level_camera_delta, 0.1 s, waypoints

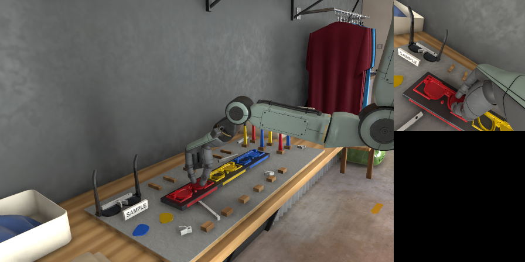R -16 384 844, -10 99 -10, -77 -1 64, 5, tips 20 39 148, 21 73 151, 8 53 76, -14 51 68. Base. Camera 436, -1 26 97, 100 5 0

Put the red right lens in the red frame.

R502518498499500499495t500507498i501492498m500499501r500500500 B500500501
